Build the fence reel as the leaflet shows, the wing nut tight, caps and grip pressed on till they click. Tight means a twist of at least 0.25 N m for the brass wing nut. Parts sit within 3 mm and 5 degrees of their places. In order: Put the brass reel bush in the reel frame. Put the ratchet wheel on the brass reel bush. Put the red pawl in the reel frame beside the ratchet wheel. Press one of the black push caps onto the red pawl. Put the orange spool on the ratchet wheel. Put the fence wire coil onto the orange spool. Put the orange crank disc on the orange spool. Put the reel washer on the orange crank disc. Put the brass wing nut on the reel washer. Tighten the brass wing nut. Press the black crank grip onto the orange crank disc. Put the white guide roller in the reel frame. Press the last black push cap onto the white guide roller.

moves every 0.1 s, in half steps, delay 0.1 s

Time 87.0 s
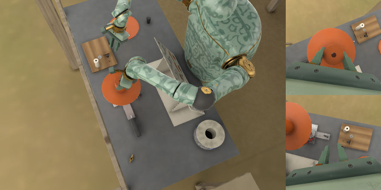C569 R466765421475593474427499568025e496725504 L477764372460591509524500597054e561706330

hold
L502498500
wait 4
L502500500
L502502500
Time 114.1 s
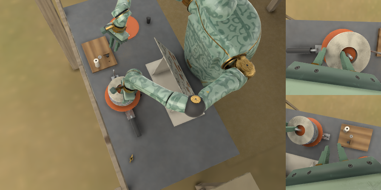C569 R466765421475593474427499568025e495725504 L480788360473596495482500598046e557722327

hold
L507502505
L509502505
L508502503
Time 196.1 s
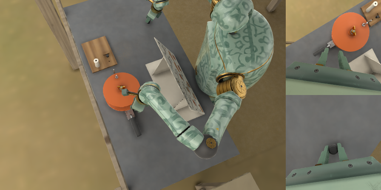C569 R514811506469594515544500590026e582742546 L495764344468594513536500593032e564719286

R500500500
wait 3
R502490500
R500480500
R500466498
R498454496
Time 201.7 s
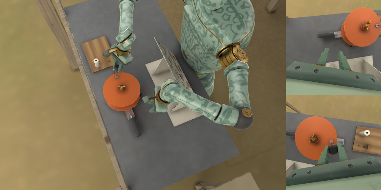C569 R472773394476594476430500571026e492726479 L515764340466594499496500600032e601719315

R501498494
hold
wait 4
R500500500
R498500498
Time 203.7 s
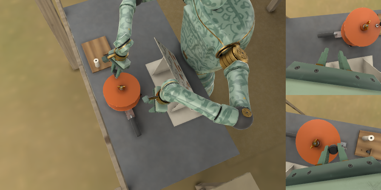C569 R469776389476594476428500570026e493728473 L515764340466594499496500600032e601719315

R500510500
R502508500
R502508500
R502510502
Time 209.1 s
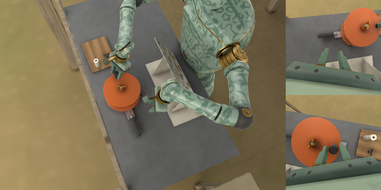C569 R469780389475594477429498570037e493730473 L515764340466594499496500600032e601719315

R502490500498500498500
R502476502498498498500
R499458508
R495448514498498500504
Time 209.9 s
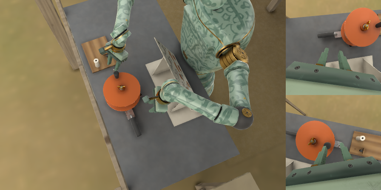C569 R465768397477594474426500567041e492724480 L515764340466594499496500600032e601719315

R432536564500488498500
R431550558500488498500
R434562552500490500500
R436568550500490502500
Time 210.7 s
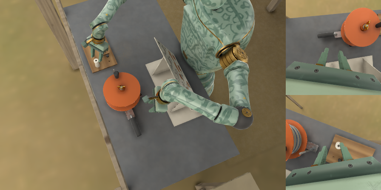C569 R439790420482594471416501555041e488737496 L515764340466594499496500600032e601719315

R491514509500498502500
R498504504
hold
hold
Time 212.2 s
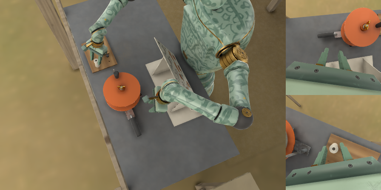C569 R437802421482594471415500553041e488744496 L515764340466594499496500600032e601719315

R502518500
R500512500
hold
hold
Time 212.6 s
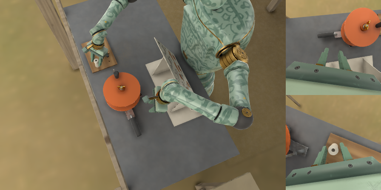C569 R437806421482594471415500553041e488747496 L515764340466594499496500600032e601719315

hold
R502498500500500500460
hold
hold
hold
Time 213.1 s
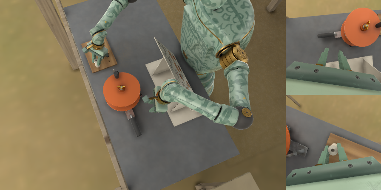C569 R437806421482594471415500553025e488747496 L515764340466594499496500600032e601719315

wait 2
R500490502
R500478502
R502462502
R502448500
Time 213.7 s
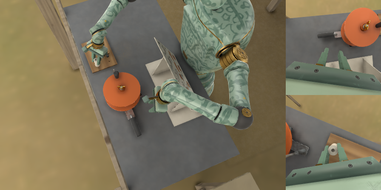C569 R437802421482594471415500553025e488745497 L515764340466594499496500600032e601719315

R506440495500498500500
R513438491502494500500
R535442483502486500500
R556446473500476500500
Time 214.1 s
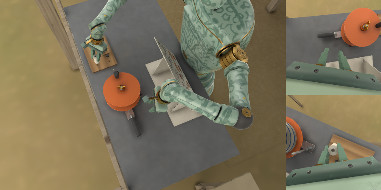C569 R440790419483594470413500549025e488738497 L515764340466594499496500600032e601719315

R575452465500470500500
R585458462500466498500
R587464460500464498500
R581470463500468500500
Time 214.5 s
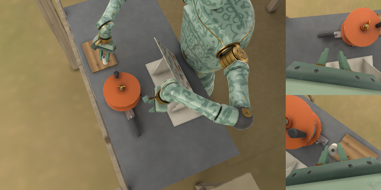C569 R457781411491594467404500527025e488733496 L515764340466594499496500600032e601719315

R562478470500476500500
R540486478500484498500
R519492488500492498500
hold
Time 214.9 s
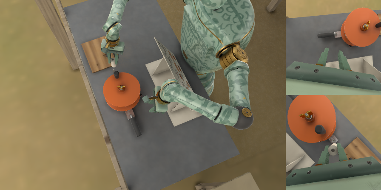C569 R466778406495594466401500515025e488731494 L515764340466594499496500600032e601719315

hold
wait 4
R500500500
R500500496
R501502494
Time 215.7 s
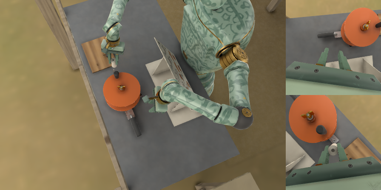C569 R466778406496594466401501515025e488731493 L515764340466594499496500600032e601719315

R501502492
R499502490
R499500490
R499502490
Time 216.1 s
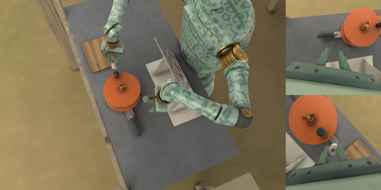C569 R466779404496594466401501515025e489731492 L515764340466594499496500600032e601719315

R499502490
R499502490498500502500
R499502492
R499502494
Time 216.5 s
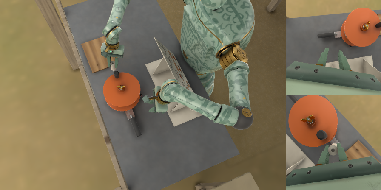C569 R465779402495594466401500514025e489732489 L515764340466594499496500600032e601719315

R500506496
R502508498
R502510500
R502508502
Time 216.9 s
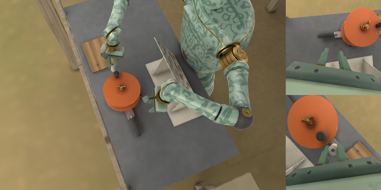C569 R465781401495594466401500515025e489733489 L515764340466594499496500600032e601719315

R500508502
R500508500
R502508500
R502504500
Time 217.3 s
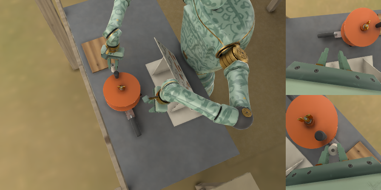C569 R465783401495594466401500515025e489734489 L515764340466594499496500600032e601719315

hold
hold
R500510500
R502524500
R502542502
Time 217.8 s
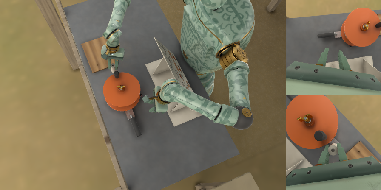C569 R465784401495594466401500515025e489735489 L515764340466594499496500600032e601719315

R502552502
R502550500
R502540500500500498500
R502526502
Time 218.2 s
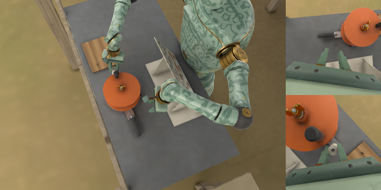C569 R465794401495594466401500515025e489740489 L515764340466594499496500600032e601719315

R502512500
hold
R502500500
hold
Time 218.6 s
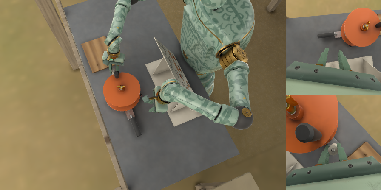C569 R465798401495594466401500515025e489742489 L515764340466594499496500600032e601719315

hold
R502500500500500500511
hold
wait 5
R500490502
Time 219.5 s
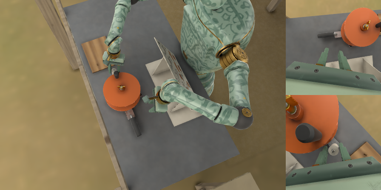C569 R465798401495594466401500515036e489742489 L515764340466594499496500600032e601719315

R500478504
R501462508500498500500
R499454514500496500493
R497462534500490500500
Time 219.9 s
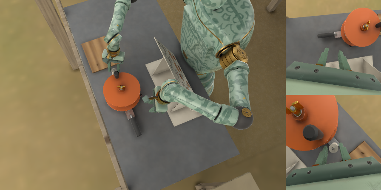C569 R465791402496594466401500513036e488738490 L515764340466594499496500600032e601719315

R491480555500484500500
R481506574500478500500
R473528583502474500500
R468546585502470500500
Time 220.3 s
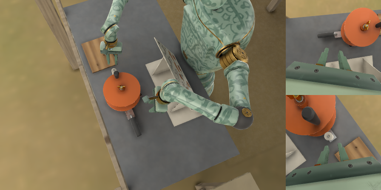C569 R462791417501594466400500499029e488738502 L515764340466594499496500600032e601719315

R463552582500470500500
R463552578500474500500
R468546571502476500500
R477534554502480500500
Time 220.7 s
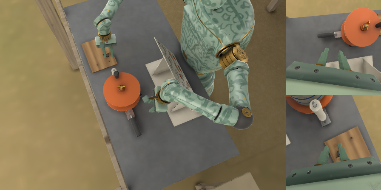C569 R454802433508594466402500479029e488743512 L515764340466594499496500600032e601719315

R485522535500488500500
R493510517500494500500
hold
hold
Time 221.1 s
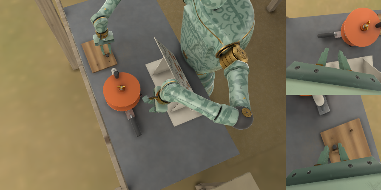C569 R452805438510594467404500473029e489745514 L515764340466594499496500600032e601719315

R502500500
hold
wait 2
R500504500
R500510500
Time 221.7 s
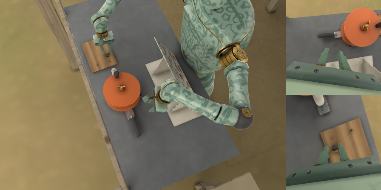C569 R452805437510594467404500473029e489745514 L515764340466594499496500600032e601719315

R500520500
R500526500
R502528500
R502526500
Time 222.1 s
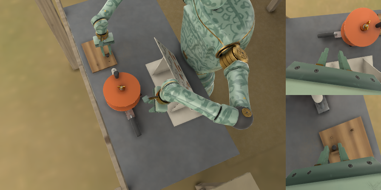C569 R452809437510594467404500473029e489746513 L515764340466594499496500600032e601719315

R500518500
R500512500
hold
hold
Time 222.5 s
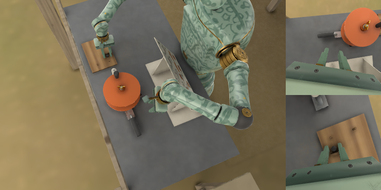C569 R452813437510594467404500473029e489749512 L515764340466594499496500600032e601719315

R500498502500500502471
hold
hold
hold
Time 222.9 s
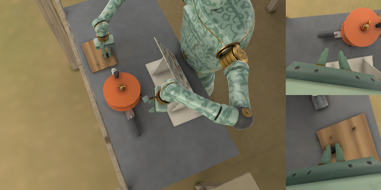C569 R452814437509594467404500473015e489749513 L515764340466594499496500600032e601719315

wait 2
R502490500
R502480500
R502464498
R501452494500502500500
R506444479500508500500
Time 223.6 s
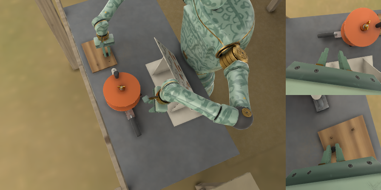C569 R452810437509594467404500473015e489747513 L515764340466594499496500600032e601719315

R513444463500514498500
R523444442500520500500
R530448427500526500500
R535450419500530500500
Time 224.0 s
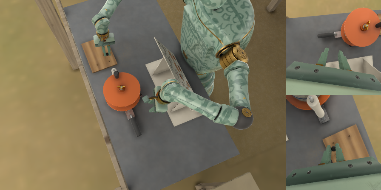C569 R455798430506594467402500482015e488741510 L515764340466594499496500600032e601719315

R537450416498530500500
R537456420498528500500
R534464429498526500500
R527476445498520500500
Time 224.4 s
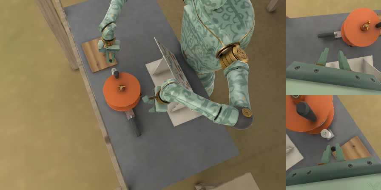C569 R462788413499594466400500503015e488737499 L515764340466594499496500600032e601719315

R519486462500514500500
R509494483
hold
hold
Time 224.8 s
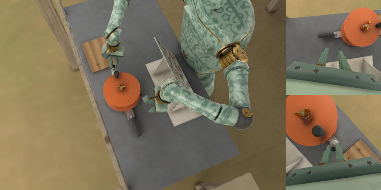C569 R466785404495594466401500514015e488735491 L515764340466594499496500600032e601719315

hold
R502500500
hold
hold
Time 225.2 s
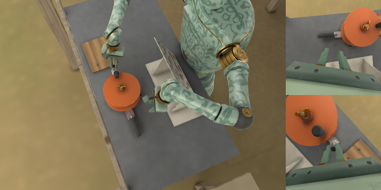C569 R466785404495594466401500514015e488735491 L515764340466594499496500600032e601719315

hold
R500500500
R500500496
R501502494
R501504492
R499504492
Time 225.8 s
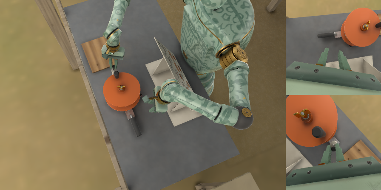C569 R466785403495594466401500514015e488735491 L515764340466594499496500600032e601719315

R499504492
R499504492
R501506494
R502508498
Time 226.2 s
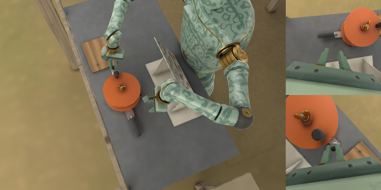C569 R465787401495594466401500514015e489735489 L515764340466594499496500600032e601719315

R500510500
R500510502
R500514502
R500500500500500500500
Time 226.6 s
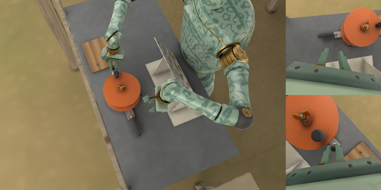C569 R465788401495594466401500514015e489736488 L515764340466594499496500600032e601719315

hold
hold
hold
hold
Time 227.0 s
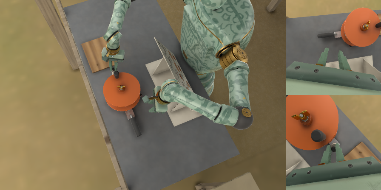C569 R465788401495594466401500514015e489736488 L515764340466594499496500600032e601719315

hold
R500500502
R500502502
R500504502
R500506502
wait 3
R502506500
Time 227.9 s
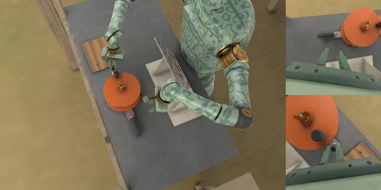C569 R465788401495594466401500514015e489736489 L515764340466594499496500600032e601719315

R500502498
R500500500
R500502500
R500506500
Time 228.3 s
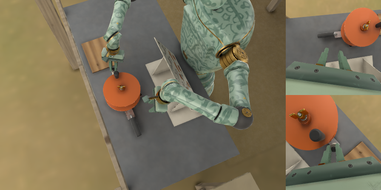C569 R465789401495594466401500514015e489737488 L515764340466594499496500600032e601719315

R500506500
R500506500
R500508500
hold
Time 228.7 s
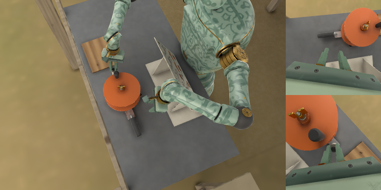C569 R465790401495594466401500514015e489737489 L515764340466594499496500600032e601719315

R502510500502500500500
hold
hold
R500508502
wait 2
R500500500500500500500
hold
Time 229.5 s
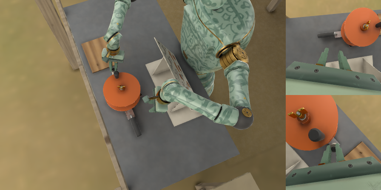C569 R465790401495594466401500514015e489737488 L515764340466594499496500600032e601719315

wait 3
R500504500
R500508500
R500512500
R500516500
